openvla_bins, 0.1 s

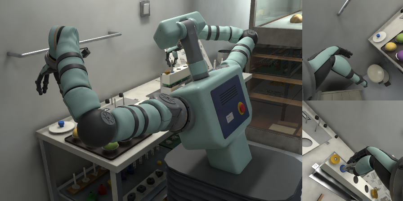R 107 -185 1575, 3 92 39, -77 -22 59, 7, tips 12 29 104, 20 48 105, 5 49 105. L -308 -23 963, 4 93 36, 85 16 -50, 81, tips 13 10 103, 18 -89 104, 3 -90 105. Base. Camera 592, -4 -93 -37

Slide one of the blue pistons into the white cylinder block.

128 130 129 128 128 128 0 128 128 128 128 128 128 128 128 128 128 128 128 128 128 128 255 128 128 128 128 128 128 128 128 128 128 128 128
